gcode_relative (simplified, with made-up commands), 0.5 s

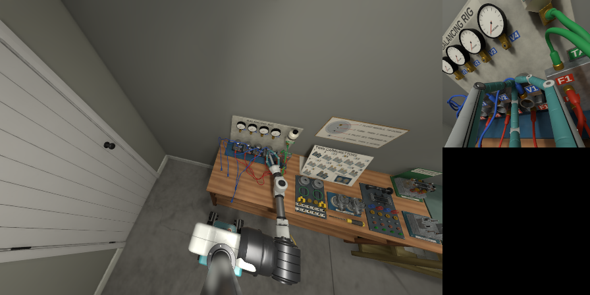R 690 -215 145, 94 31 -15, 1 -49 -87, 4, tips 0 -8 200, 12 -4 199, -3 -2 200. Base. Camera 34 13 1184, 49 13 -86, 25 -97 0

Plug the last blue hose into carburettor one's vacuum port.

G91 G1 X-1.2 Y0.1 Z-14.3 A0.0 B0.0 C0.0 S49.4
